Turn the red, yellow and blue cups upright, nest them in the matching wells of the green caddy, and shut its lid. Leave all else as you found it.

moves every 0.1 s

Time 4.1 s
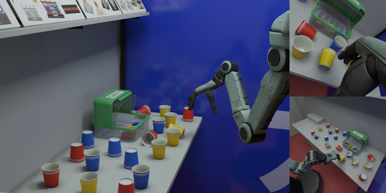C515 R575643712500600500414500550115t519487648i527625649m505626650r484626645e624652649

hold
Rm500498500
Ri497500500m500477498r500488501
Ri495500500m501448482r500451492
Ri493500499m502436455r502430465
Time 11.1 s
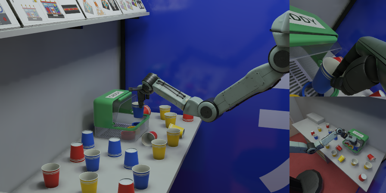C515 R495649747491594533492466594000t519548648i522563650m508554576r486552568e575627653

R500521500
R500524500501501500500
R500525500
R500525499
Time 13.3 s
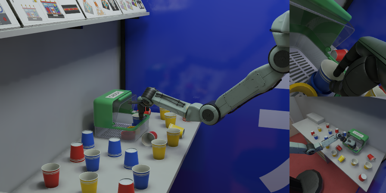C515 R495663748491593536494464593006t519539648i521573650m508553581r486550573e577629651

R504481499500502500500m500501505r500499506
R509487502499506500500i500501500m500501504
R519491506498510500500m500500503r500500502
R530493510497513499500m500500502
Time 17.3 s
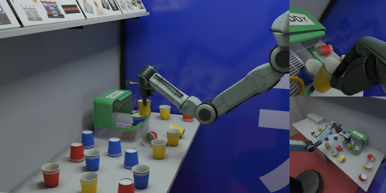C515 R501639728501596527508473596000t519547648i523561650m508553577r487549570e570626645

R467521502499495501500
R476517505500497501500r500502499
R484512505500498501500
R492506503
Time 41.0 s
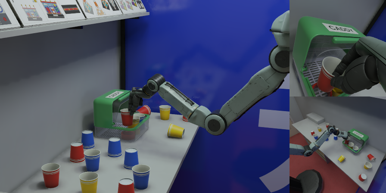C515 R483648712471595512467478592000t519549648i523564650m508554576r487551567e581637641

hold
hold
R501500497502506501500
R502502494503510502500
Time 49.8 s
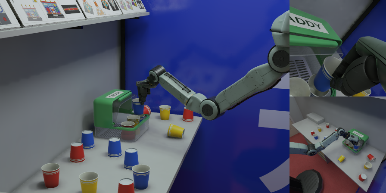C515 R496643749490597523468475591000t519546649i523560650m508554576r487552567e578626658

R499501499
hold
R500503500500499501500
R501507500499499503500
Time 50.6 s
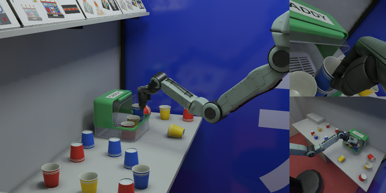C515 R496651749486596523467474591000t519546649i523560650m508554576r487552567e582629657

R500525500
R500519500
R500512500t504511496i501495498
R500506500
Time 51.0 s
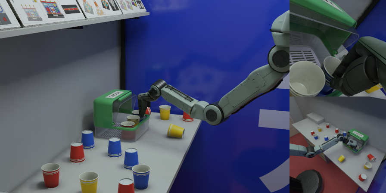C515 R496662749486596522467474591000t519546649i523560650m508554576r487552567e583631656

hold
hold
hold
Rt502506498i500498499
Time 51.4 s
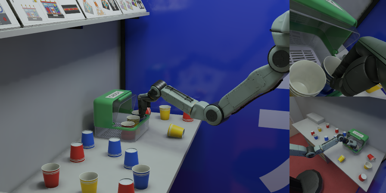C515 R496662749486596523467474591000t520546648i523559649m508554576r487552567e583631655

R500501500t500501500i500501500
Rt500499500
R500500500i500502501
R500499500t501500500
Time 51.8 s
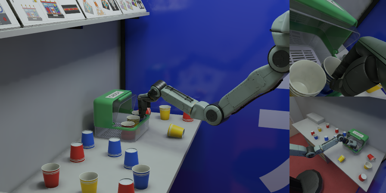C515 R496662749486596523467474591000t519543649i523559649m508554576r487552567e583631655

R500499501t501500500i500503501
R499498501t501496499i499506501m500500501r500500501
R499496501t500491500i497518502m500499506r500498506
R500486501t500489500i497519501m500498509
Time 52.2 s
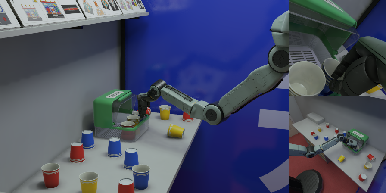C515 R496661749486596523467474591000t520541648i523562650m508554577r487552567e583631656

R501477500m500498509r500499506
R501475494500497500500t500498500i499507499m500500507r500499506
R502480485500493499500t500501500i500499498m500500503r500499506
R502484471500491499500t500503500m499500503
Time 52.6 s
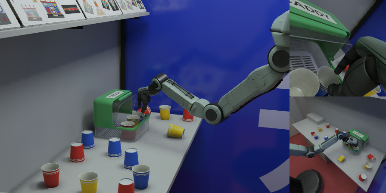C515 R496652746485596522463474589014t520533649i520579651m508552588r487549577e583631656

R502488458500490500500m499500502r500499502
R503492447500488500500t500503500
R504495440499488499500r500500501
R504497437499488499500t500501500
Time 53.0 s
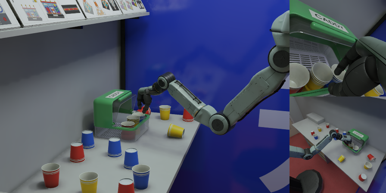C515 R497648728482596521450473582010t520536649i521576650m508552589r487548579e589640645

R503499437499489499500
R503500437499489499500
R503501436499489499500
R503501436499490499500
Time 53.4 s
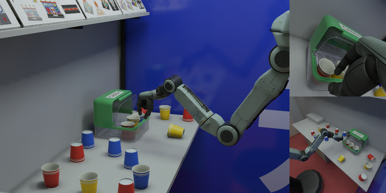C515 R498647700479596518437473573009t520536649i521576650m508552589r487549580e595648633

R503502436499490499500
R504502437500490499500
R504502437500490500500
R503503436499489500500
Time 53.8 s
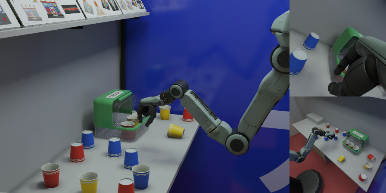C515 R500647668477596515426473561009t520536649i521576650m508552589r487549580e602653622

R503503436499489499500
R504504436499490499500
R504504437499490499500
R504504437499489500500
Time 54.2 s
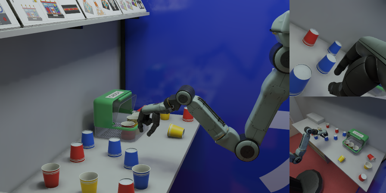C515 R501649641476596511417473549009t520536649i521576650m508552589r487549580e608656614

R504505436499489500500
R505506436499489499500
R505507437499489499500
R504508440500489500500
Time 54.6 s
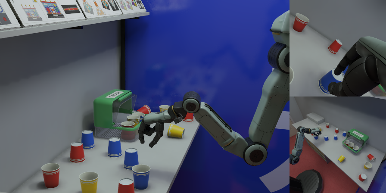C515 R503651613475596507410474535009t520536649i521576650m508552589r487549580e613658607

R504509443500488500500
R504511452499489499500
R503512463499491500500
R502513476499494500500
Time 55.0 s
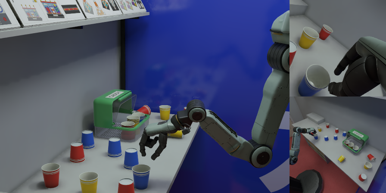C515 R504655592474596504406474521009t520536649i521576650m508552589r487549580e617658604

R502512486499496500500
R501507494
R500503498
hold
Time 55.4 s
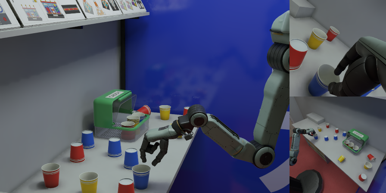C515 R505659588474596503405474518009t520536649i521576650m508552589r487549580e619659604

R500500500
R500501501t500501500
R500509501t500504500i501496500
R500517500
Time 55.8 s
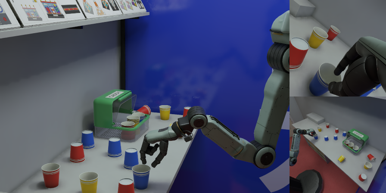C515 R505660588474596503405474518008t520537649i521575650m508552589r487549580e620659604

R500518500t499504500i500496500
R500515500t500504500i500496500
R500510500t500504500i500496500
R500505501t500504500i500496500
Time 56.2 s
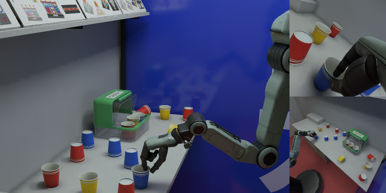C515 R505667588474596503405474518000t520542649i521570650m508552590r487549580e623659605

Rt500504500i501496500
Rt500504500i501496500
Rt500504500i501496500
Rt500504500i500496500
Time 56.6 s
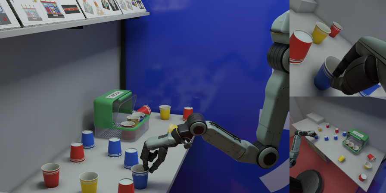C515 R505667588474596503405474518000t520547649i522565650m507552590r487549580e623659605

Rt500502499i500498499
R501499500t501506498i501494498m500500497r500500497
R501491501500501500500t501510496i502491496m501500496r500500496
R501483504500503501500t501509497
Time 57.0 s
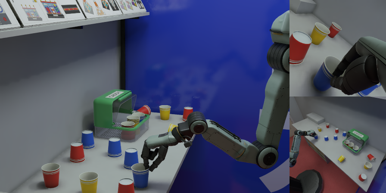C515 R505665589473596503405473519000t520549648i523564650m508552586r487549577e623659605

R503475513499507502500t501509497m500500496r500500497
R507472526498510502500m500500496r500500497
R509471542498512503500m500500496r500500497
R510474554498514504500m500500496r500500497
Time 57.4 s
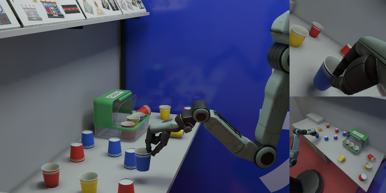C515 R508653602470595505411470534000t520549648i523564650m508552582r487549573e621659606

R510478560498514504500m500500496r500501497
R508481563499513503500
R507485564499513503500m500501497r500501497
R506487564500513504500
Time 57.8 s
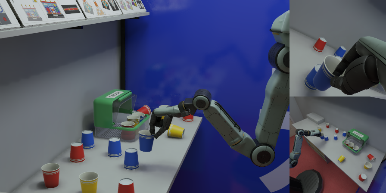C515 R512645630466594508421467552000t520549648i523564650m508553577r487550570e622659610

R504488565500512504500
R503489566500512503500m500501499r500501498
R502491566500512503500
R501493566501512504500
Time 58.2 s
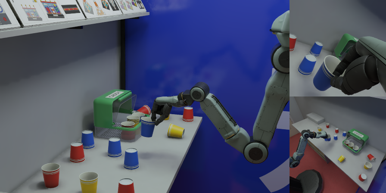C515 R513640659463592513433464565000t520549648i523564650m508554576r487551567e618659615

R500493566501512504500
R500495566501511503500
R498495566501511504500
R497497566501511504500
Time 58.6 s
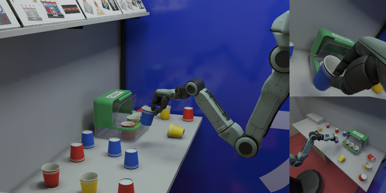C515 R513638684461590518444461573000t520549648i523564650m508554576r487551567e612656623

R496498566501511504500
R494499566501511504500
R493500566501511504500
R491502565501512504500
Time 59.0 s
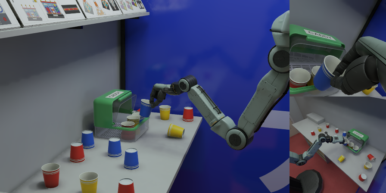C515 R511638713459588524459458581000t520549648i523564650m508554576r487551567e605652635

R489504563502512504500
R487506559502511504500
R485508549502510503500
R485509538502508503500
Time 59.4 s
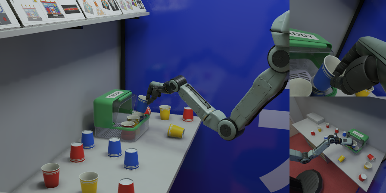C515 R505640741460586532475456586000t520549648i523564650m508554576r487551567e598645645

R485509525502505502500
R487509515
R492505506501501501500
R498502502
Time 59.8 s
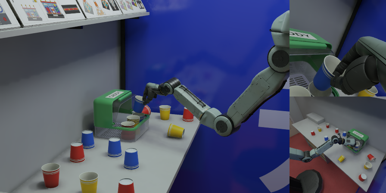C515 R501643747460585534479455587000t520549648i523564650m508554576r487551567e594642649

R500500500
hold
R499500500500500499500
R496499501498500494500
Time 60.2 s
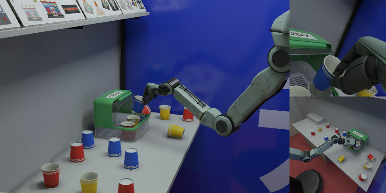C515 R501644747461585534478455587000t520549648i523564650m508554576r487551567e594642649

R492498502497500489500
R489496502496500484500
R488497502495500481500
R491503502496500485500
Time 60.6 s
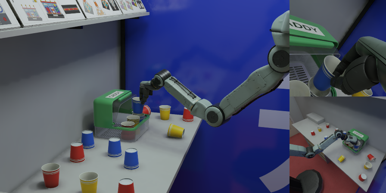C515 R497643748482594529469467589000t520549648i523564650m508554576r487551567e584632654

R495513501497500492500
R499521500
R500524500500499499500
R500526500
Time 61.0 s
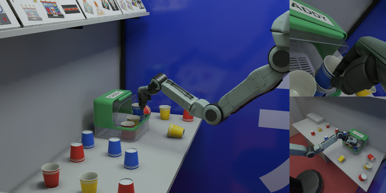C515 R497652748487596527467471590000t520549648i523564650m508554576r487551567e582631655

R500526500
R500522500
R500515500
R501508500
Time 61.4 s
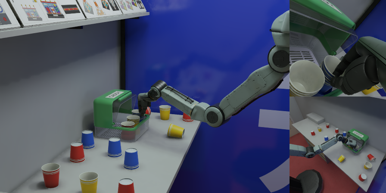C515 R496661748487595527467470590000t520549648i523564650m508554576r487551567e583633654

hold
hold
hold
R500501499t501506498i500494498r500501500
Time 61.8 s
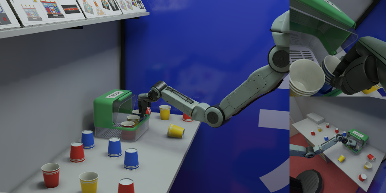C515 R497661748487595527467470590000t520549648i523564650m508554576r487551567e584633654

Rt500502499i500498499r500501500
Rt500499500i500501500r500499500
R499500501r500499500
Rt500499500i500501500
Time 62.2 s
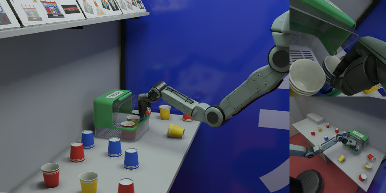C515 R497661748487595527467470590000t520548648i523565650m508554576r487551567e584633654

R500499501t500499500
R500498501t500497500i500503500
R499495501t500491500i499507500m500499503r500499504
R500486501t500490500i498509500m500499504r500499506
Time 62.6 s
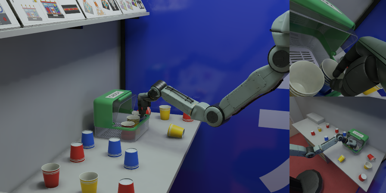C515 R496660748487595527467470590001t519542648i522570650m508554578r487550569e583632654

R500477499m500499509r500498509
R499475492500497500500i499504500m500500506r500499507
R497479482500494500500m500501505r500499506
R493485468499491500500t500499501m500500503
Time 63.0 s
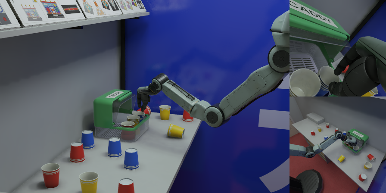C515 R495650743485595526462470587009t519537648i521576650m508553585r487548578e583633653

R490489456499489499500m500500503
R488493446500489499500
R486495440500489500500m500500502
R486498437499489499500
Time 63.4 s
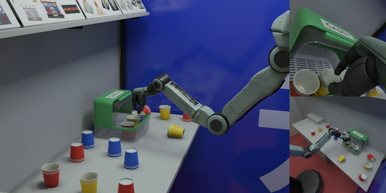C515 R489647718481595523447470580009t519536649i521576650m508553588r487548579e585639644

R486499437499490499500m500499502
R485500437499490499500
R485500437499490499500
R485501436499490500500
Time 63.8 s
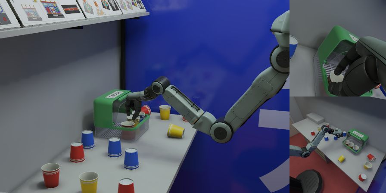C515 R483646691479596520436471571009t519536649i521576650m508552590r487548579e586643633

R485502436499491500500
R485502437499491499500
R486502437499491499500
R486503437499491500500
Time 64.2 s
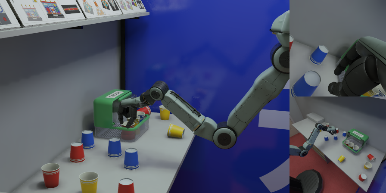C515 R477647666477596517428471563009t519536649i521576650m508552590r487548579e586645623

R486502437499491500500
R485502437499490499500
R485503437499490499500
R486504438499491500500
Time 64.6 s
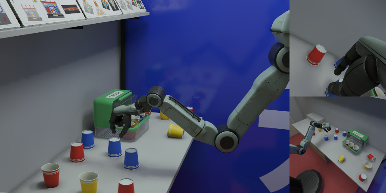C515 R470648638476596513419472552009t519536649i521576650m508552590r487548579e584645613

R486503438499491500500
R486504437499490500500
R486505437499490500500
R487505438500490500500
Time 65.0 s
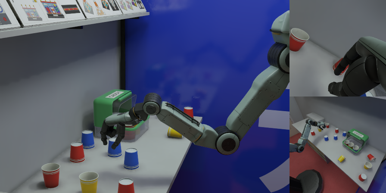C515 R463650607474596509412473539009t519536649i521576650m508552590r487548579e582644604

R487505438500490500500
R487507439499490499500
R488508443499490500500
R490510452499490500500
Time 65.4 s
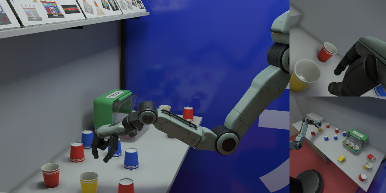C515 R457654581474597506407474525009t519536649i521576650m508552590r487548579e578640595

R493511463499491500500
R495512476499494500500
R497512487499496501500
R499507494
